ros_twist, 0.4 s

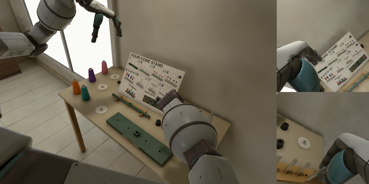R 753 -206 132, 7 -16 -98, 98 -16 10, 0, tips 21 46 152, 25 71 155, 9 54 85. L 599 272 481, 0 0 -100, -100 0 0, 119, tips 21 14 152, 30 -130 154, 6 -130 154. Base. Camera 204 -492 789, 49 62 -61, 79 -61 1

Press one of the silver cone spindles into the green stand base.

right_twist: {linear: {x: -0.227, y: 0.062, z: 0.006}, angular: {x: 0.00, y: 0.00, z: 0.01}}
right_gripper: {position: 0.000}
right_thumb: {thumb_x: 0.000, thumb_y: 0.000, thumb_z: 0.000}
right_index: {index_x: 0.000, index_y: 0.000, index_z: 0.000}
right_middle: {middle_x: 0.000, middle_y: 0.000, middle_z: -0.008}
left_twist: {linear: {x: 0.000, y: 0.000, z: 0.000}, angular: {x: 0.00, y: 0.00, z: 0.00}}
left_gripper: {position: 0.119}
left_thumb: {thumb_x: 0.000, thumb_y: 0.000, thumb_z: 0.000}
left_index: {index_x: 0.000, index_y: 0.000, index_z: 0.000}
left_middle: {middle_x: 0.000, middle_y: 0.000, middle_z: 0.000}
cmd_vel: {linear: {x: 0.000, y: 0.000}, angular: {z: 0.000}}
